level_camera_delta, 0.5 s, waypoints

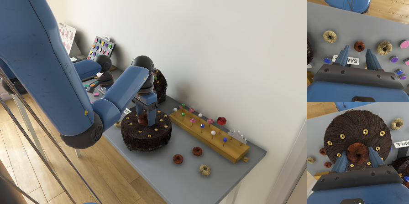R -41 508 668, 1 100 -1, -64 1 77, 62. L -224 564 842, 1 100 0, -64 0 77, 52. Camera 620, -1 54 84, 100 2 0

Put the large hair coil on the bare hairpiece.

R501506499501500501493 L496506502500500500500
